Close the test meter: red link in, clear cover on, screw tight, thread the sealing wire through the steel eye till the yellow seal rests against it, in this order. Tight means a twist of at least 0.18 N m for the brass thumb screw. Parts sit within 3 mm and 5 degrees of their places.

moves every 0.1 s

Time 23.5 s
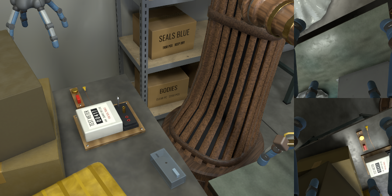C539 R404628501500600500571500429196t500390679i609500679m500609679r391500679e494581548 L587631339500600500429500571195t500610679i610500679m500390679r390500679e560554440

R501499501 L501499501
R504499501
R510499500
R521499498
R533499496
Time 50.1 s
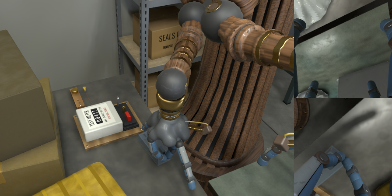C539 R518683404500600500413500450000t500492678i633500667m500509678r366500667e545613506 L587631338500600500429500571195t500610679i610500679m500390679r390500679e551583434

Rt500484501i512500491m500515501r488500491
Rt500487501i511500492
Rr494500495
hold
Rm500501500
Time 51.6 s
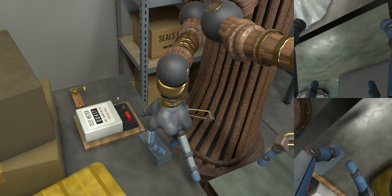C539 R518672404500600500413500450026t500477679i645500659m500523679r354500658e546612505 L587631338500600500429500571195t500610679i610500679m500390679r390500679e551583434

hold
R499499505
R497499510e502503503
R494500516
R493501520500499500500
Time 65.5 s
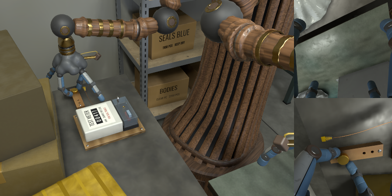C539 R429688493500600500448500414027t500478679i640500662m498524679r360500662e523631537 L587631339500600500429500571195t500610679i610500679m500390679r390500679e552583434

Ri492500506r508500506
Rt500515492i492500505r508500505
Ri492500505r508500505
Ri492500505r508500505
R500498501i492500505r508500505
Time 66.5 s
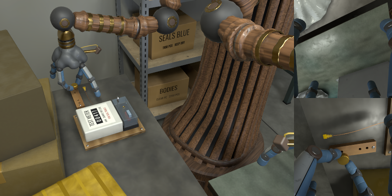C539 R431679492500600500450500414020t500481678i616500677m499521677r383500676e523631536 L587631339500600500429500571195t500610679i610500679m500390679r390500679e551583434

R523465486500492500500t500510495m500486493e507497490
R524472485500492500500t500512494m500484492
R523480486500493499500t500512493m500483491e507497492
R521484487500493499500t500512493e514493482
R526487484500491499500m501483491e524490474
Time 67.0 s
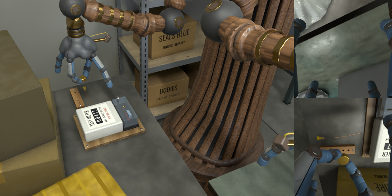C539 R443665484499600499462499407020t500482678i615500677m498521677r385500677e529630532 L587631339500600500429500571195t500610679i610500679m500390679r390500679e552583434

R537491478501488499500e531491477
R543496474501486500500e533493484
R544500473500485500500e528498493
R544506473500485500500t500510495m500486493e520502502
R542512475501486499500t500508496m500488494e516504507
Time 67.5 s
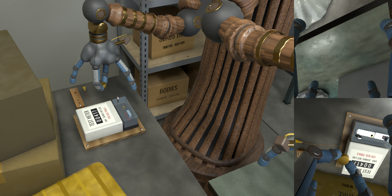C539 R465664470499600500487500401020t500482678i615500677m499521678r385500677e545629528 L587631338500600500429500571195t500610679i610500679m500390679r390500679e552583434

R539515477500487499500t500507496m500490495e512503508
R534518480500489499500t500509495m501488494e510503507
R526516484500492499500t500511494m501486493
R517511490499495500500t500512493m501484491
R508505496499497500500m500483491
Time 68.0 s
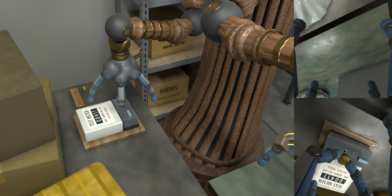C539 R481672460499600500505500400020t500482678i615500677m499521678r385500677e551631533 L587631338500600500429500571195t500610679i610500679m500390679r390500679e551583434

R502501500t500510494m500486492
Rt500506497i499500500m500492496
Rt500504498m500494498
hold
R500501502i501500500m501493497
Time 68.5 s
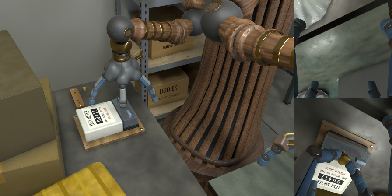C539 R482673459500600500507500400021t500481678i614500677m498522678r385500677e551631533 L587631339500600500429500571195t500610679i610500679m500390679r390500679e551583434

R500504503t500505497m501492496
R500506503
R500505502
R500504501
R500503501
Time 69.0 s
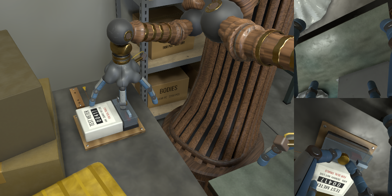C539 R482676460500600500506500400021t500481678i615500677m499522678r385500677e550632534 L587631339500600500429500571195t500610679i610500679m500390679r390500679e551583434

R500502501
Rm500494498
Rt501508496m500493497
Rt501510496m500490496
Rt501511494m500488494
R500500501500504500500t501513493m500485492
R500501501500512500500t501514492m500483491
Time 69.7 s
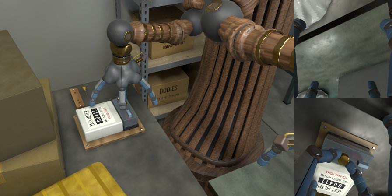C539 R482676460500600500502500400020t500481678i615500677m499521677r385500677e550632534 L587631339500600500429500571195t500610679i610500679m500390679r390500679e551583434

R501501501500522500500
R501500501500533500500m499484491e512493488
R500500501499542500500
R501500501500548500500
R500500501500551500500e518486479
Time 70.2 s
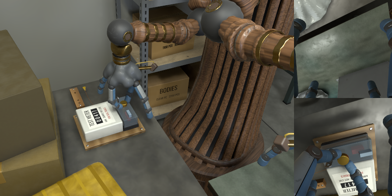C539 R482676460500600500434500425020t500482678i615500677m499521677r385500677e557629530 L587631339500600500429500571195t500610679i610500679m500390679r390500679e551583434

R500500500500552500500
R500500500500552500500
R500500501500552500500e518480476
R500500501500549500500
R500500501501544500500
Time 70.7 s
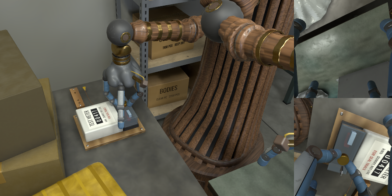C539 R482676460500600499401500511020t500482678i615500677m498521677r385500677e568619518 L587631338500600500429500571195t500610679i610500679m500390679r390500679e551583434

R500500501501535500500
R500500501500526500500
R500500501500516501500
hold
R500500502500501500500
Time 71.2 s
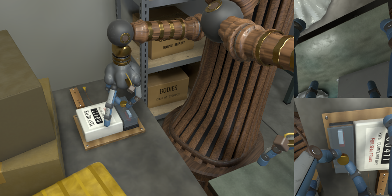C539 R482676460500600500410500544020t500482678i615500677m498521677r385500677e571614513 L587631339500600500429500571195t500610679i610500679m500390679r390500679e551583434

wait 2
Rt500507496m499492496
Rt500501500m500499500
Rt500499500m500501500
Rt500498500m500501500
R500501501t500498499m500502499
Rt500498500m500503500
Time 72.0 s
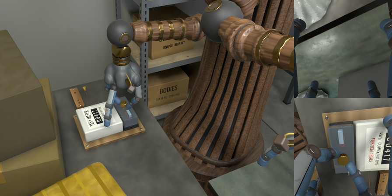C539 R482677460500600500410500544025t500479678i615500677m499523677r385500677e571614513 L587631339500600500429500571195t500610679i610500679m500390679r390500679e551583434

Rt500493500i513500493m501506500r487500494
Rt500493501i517500491m501505501r483500491
Ri517500490m501503501r480500488
Ri516500489r484500489
R500496501i514500489r486500490
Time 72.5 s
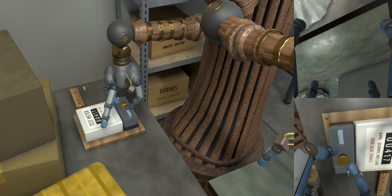C539 R482677460500600500410500544037t500472679i637500665m500529678r362500664e571614513 L587631339500600500429500571195t500610679i610500679m500390679r390500679e551583434

R500492502i511500491r491500493
R500488502r495500496
R500487502r498500498
R500491501500488500500t500506500m500496500
R499496501500466500500t500511500i501500499m500490500e488512509
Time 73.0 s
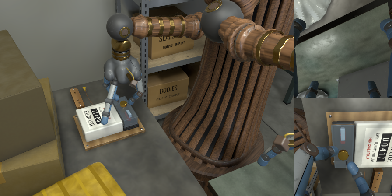C539 R482671460500600500405500531033t500475679i645500658m500527679r357500660e571614513 L587631338500600500429500571195t500610679i610500679m500390679r390500679e551583434

R499500502500450500500t500510500m500489500r498500498e482519517
R500500502500444500500m500495500
R500500502500444500500m500495500
R500500502499445499500t500505497i498500502m500493496r497500498e478516518
R500500501499446499500t500501500i500500501m500499500r496500497
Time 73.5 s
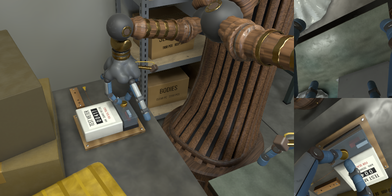C539 R482672460500600500426500433011t500485678i645500658m500515677r356500660e560625525 L587631339500600500429500571195t500610679i610500679m500390679r390500679e551583434

R500499501500446500500t500506497i497500503m500492496r499500499
R500500502500446500500t500510495i492500506m500487493r504500503e481509512
R500500501499446499500t500497501i501500499m500502502r499500499
R500499501499446499500t500494503r495500496
R500499502500447500500r492500493e484505509
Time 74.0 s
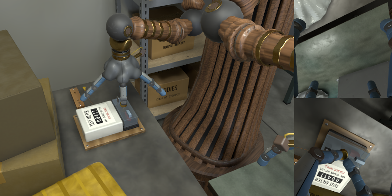C539 R482672460500600500521500402011t500484678i645500658m500515678r356500659e550631533 L587631338500600500429500571195t500610679i610500679m500390679r390500679e551583434

R500500502500448500500r497500497
R500499501499449500500
R500500501499449500500e489503505
R500499501500449500500
R500499501500450500500
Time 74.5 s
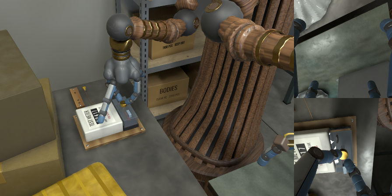C539 R482672460500600500593500463014t500484679i646500658m500517679r355500658e543634538 L587631339500600500429500571195t500610679i610500679m500390679r390500679e551583434

R500499502499451500500
R500499502499451500500e492501503
R500500502500456500500
R500504501500474500500
R500506501
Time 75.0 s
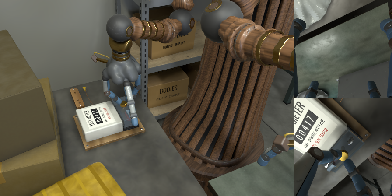C539 R482673460500600500595500532014t500484678i646500658m500517679r355500658e539635541 L587631339500600500429500571195t500610679i610500679m500390679r390500679e551583434

R500505501
R500504501500505500500
R500504501500523500500
R500504501500541500500t500499501
R500504501500549500500e509498493
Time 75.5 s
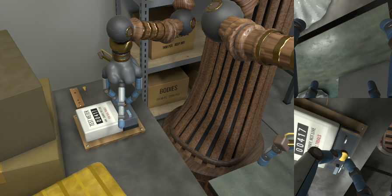C539 R482673460500600500600500492013t500484678i646500658m501516678r355500658e540635541 L587631339500600500429500571195t500610679i610500679m500390679r390500679e552583434

R500504502500552500500e511497491
R500504502500552500500e511497492
R500504502500552500500e510496491
R500504502500552500500e510496491
R500504502500552500500e511495490
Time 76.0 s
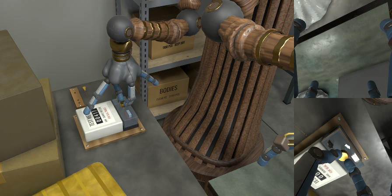C539 R482673460500600499549500413013t500484679i646500658m501516678r354500658e546633537 L587631339500600500429500571195t500610679i610500679m500390679r390500679e551583434

R500504502500553499500m498502501e512494488
R500504501500554499500t500498501e513493487
R500504501501554500500e515492486
R501504502501554500500e516491485
R501503502500554500500e518490484
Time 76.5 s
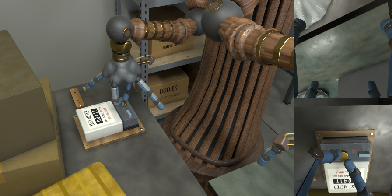C539 R482673460500600500453500412014t500484678i646500658m500517679r354500658e554630530 L587631339500600500429500571195t500610679i610500679m500390679r390500679e551583434

R500503501500555500500
R501503501500557500500m499501502
R501503502500558500500e521482478
R501503502500557500500
R501504501500557500500t500498502m500501501
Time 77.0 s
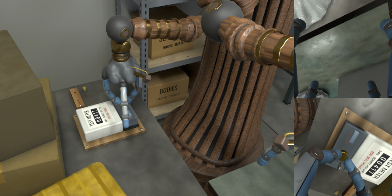C539 R482673460500600499400500498014t500484679i646500658m499517679r354500658e565621520 L587631339500600500429500571195t500610679i610500679m500390679r390500679e551583434

R501504501501557500500e519476474
R501504501501557500500e518473473
R501504501500557500500
R501504501500556500500
R501504501501555500500t500497501m501501500
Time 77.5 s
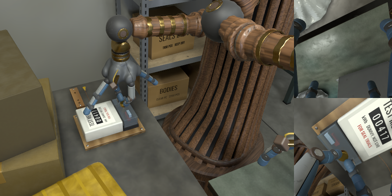C539 R482673460500600499450501587014t500484679i646500658m499517680r354500658e575608507 L587631339500600500429500571195t500610679i610500679m500390679r390500679e551583434

R501504501501554500500
R501504501500554500500
R501504501500554500500
R501504501500553500500
R501503501501552500500
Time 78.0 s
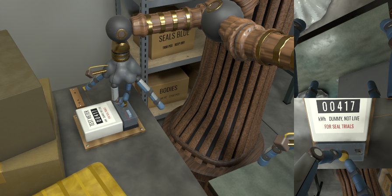C539 R482673460500600499546500589015t500483679i646500658m501518679r354500658e579593496 L587631339500600500429500571195t500610679i610500679m500390679r390500679e551583434

R501503501501552500500m499500500
R501501501500542500500m499499500
R501496502500521501500
R501494502
R501496501500501500500t500501499
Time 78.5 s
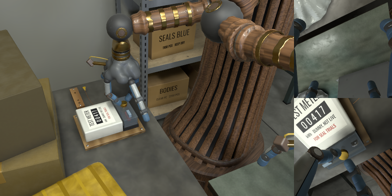C539 R482672460500600500582500557017t500481680i646500658m500517679r354500658e580584491 L587631338500600500429500571195t500610679i610500679m500390679r390500679e551583434

hold
Rt500502499
hold
hold
R500499502500478500500
R500499502500457500500
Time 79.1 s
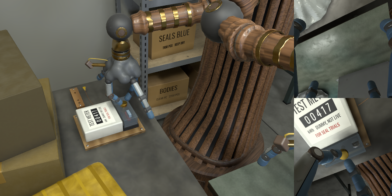C539 R482672460500600500567500574014t500483679i646500658m500517679r354500658e580586492 L587631338500600500429500571195t500610679i610500679m500390679r390500679e551583434

R500500502500450500500
R501500501500449500500
R501500501500448500500
R500500501499448500500
R499500501499447499500
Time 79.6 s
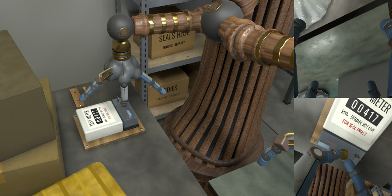C539 R482672460499600500475500597014t500483679i646500658m500517679r354500658e578600502 L587631338500600500429500571195t500610679i610500679m500390679r390500679e551583434

R500499501500447499500e487523516
R500500502500446500500
R500500502499445500500
R500500502499445499500
R500499501500445499500
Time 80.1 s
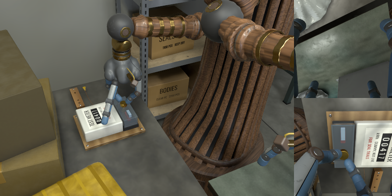C539 R482672460500600500404499527014t500483679i646500658m500517679r354500658e571615514 L587631339500600500429500571195t500610679i610500679m500390679r390500679e551583434

R499500501500444499500e479520518
R499500501499444499500
R500500501499445499500
R500500502499445500500e478516518
R500500502499445500500
